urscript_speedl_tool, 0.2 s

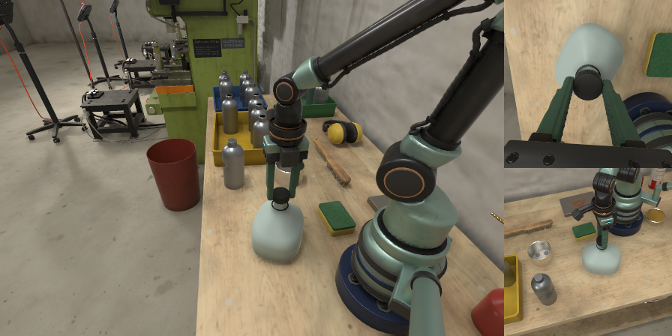R 64 371 421, 0 100 0, 99 0 15, 38. Camera 523, 0 58 81, 100 0 0

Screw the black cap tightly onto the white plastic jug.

speedl(in_tool([0.000, 0.000, 0.006, 0.00, 0.00, 0.00]), a=5)
rq_move(255)
